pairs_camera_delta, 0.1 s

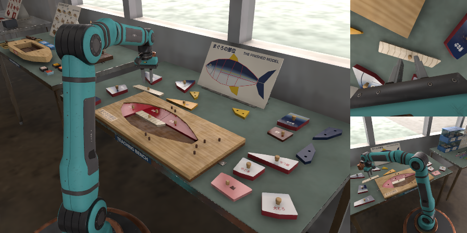R -142 -187 1543, 3 87 49, -99 -4 13, 28. Base. Camera 663, -3 -87 -49

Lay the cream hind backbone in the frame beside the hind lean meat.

position x=-1 y=-5 z=+10 rotation rx=+0.3 ry=+0.0 rz=+0.1 | base forward=+0 left=+0 turn_left=+0.0
